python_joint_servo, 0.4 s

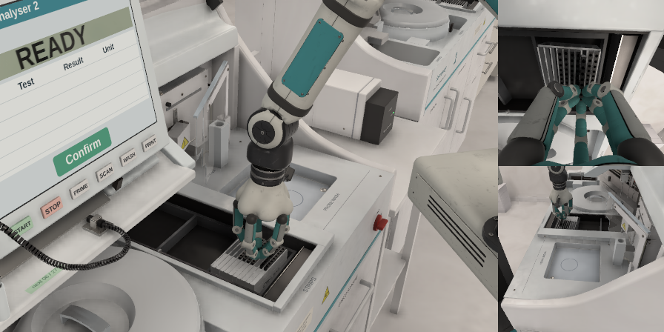R joints -59 40 114 12 24 -125, 287 420 74, -6 7 -100, -99 13 7, 7, tips 0 -14 146, 14 -3 145, 5 6 147, -7 10 146, -9 -3 146. Torso joints 878. Camera -553 695 792, 82 -24 -52, -26 -96 4
arm.servo_j([-1.029, 0.705, 1.992, 0.210, 0.424, -2.175])
arm.gripper.move(0.007)
arm.move_thumb(0.000, -0.014, 0.146)
arm.move_index(0.014, -0.003, 0.145)
arm.move_middle(0.005, 0.006, 0.147)
arm.move_ring(-0.007, 0.010, 0.146)
arm.move_little(-0.009, -0.003, 0.146)
torso.move(0.878)

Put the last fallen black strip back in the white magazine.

arm.servo_j([-1.031, 0.729, 1.984, 0.217, 0.414, -2.180])
arm.gripper.move(0.000)
arm.move_thumb(0.001, -0.006, 0.142)
arm.move_index(0.003, -0.004, 0.140)
arm.move_middle(-0.007, -0.006, 0.136)
arm.move_ring(0.000, 0.002, 0.140)
arm.move_little(0.000, 0.007, 0.138)
